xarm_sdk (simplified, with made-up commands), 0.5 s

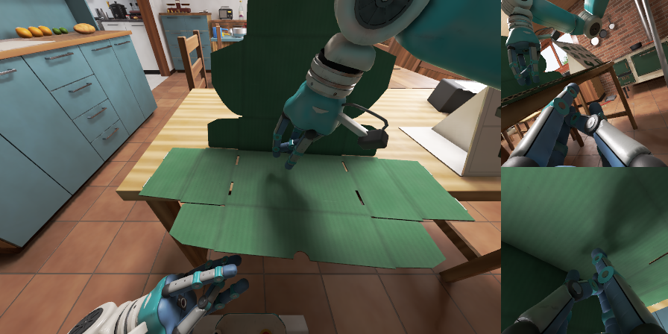R 409 -77 816, 14 17 -97, 14 97 19, 0, tips 0 20 111, 21 0 132, 0 24 131, -18 0 131. L 222 29 733, 27 -90 34, -93 -16 32, 0, tips 0 -20 112, 18 0 131, 0 -25 131, -18 0 131. Base. Head 0 43. Camera 159 0 1012, 73 0 -68, 0 -100 0
right.set_servo_cartesian([409.4, -77.0, 815.8, 168.7, 6.5, 170.4])
right.set_gripper_position(0)
right.move_thumb(0.0, 20.4, 111.0)
right.move_index(21.0, 0.0, 131.6)
right.move_middle(0.0, 24.2, 130.6)
right.move_ring(-18.1, 0.0, 130.7)
left.set_servo_cartesian([221.8, 28.8, 732.7, 42.6, -62.0, 60.5])
left.set_gripper_position(0)
left.move_thumb(0.0, -20.4, 111.9)
left.move_index(17.8, 0.0, 130.7)
left.move_middle(0.0, -25.3, 131.2)
left.move_ring(-17.7, 0.0, 130.6)
base.move(0.0, 0.0, 0.0)
head.move(0.1, 43.0)

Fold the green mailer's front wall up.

right.set_servo_cartesian([411.8, -78.3, 790.8, 167.6, 0.0, 165.2])
right.move_thumb(0.0, 21.5, 110.3)
right.move_index(20.7, 0.0, 131.7)
right.move_middle(0.0, 21.1, 130.1)
right.move_ring(-18.1, 0.0, 130.6)
left.set_servo_cartesian([246.1, -12.7, 722.2, 51.0, -62.6, 53.6])
left.move_thumb(0.0, -22.9, 109.5)
left.move_index(18.0, 0.0, 130.8)
left.move_middle(0.0, -22.3, 130.2)
left.move_ring(-17.6, 0.0, 130.6)
head.move(0.0, 42.9)
